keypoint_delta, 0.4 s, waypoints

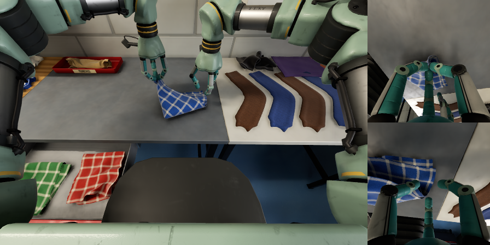R 87 353 461, 0 100 0, 94 0 -34, 43, tips 0 -30 146, 26 15 147, -26 15 147. L -109 313 472, 0 100 -1, -26 1 96, 2, tips 0 11 143, 7 -3 142, -8 -4 142. Base. Head 0 52. Camera 1202, 0 79 62, 100 0 0

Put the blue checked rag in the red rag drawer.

R488553509504499495498499504t500500500i500500500m501500500 L500500500496500514504500486t500480487i475513479m525514479 B500500500
